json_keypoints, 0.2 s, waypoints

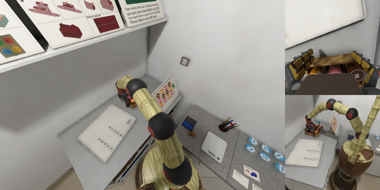R 736 158 867, -1 0 -100, 92 39 -1, 132. Base. Camera 55 169 1751, 62 -21 -76, -32 -95 0
{"arm": {"points": [737.2, 157.9, 987.3, 666.1, 128.3, 868.0, 805.9, 187.2, 866.6]}, "base": [0.0, 0.0, 0.000]}

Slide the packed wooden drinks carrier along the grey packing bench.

{"arm": {"points": [739.5, 154.1, 964.0, 669.2, 124.6, 844.3, 809.0, 183.5, 843.8]}}
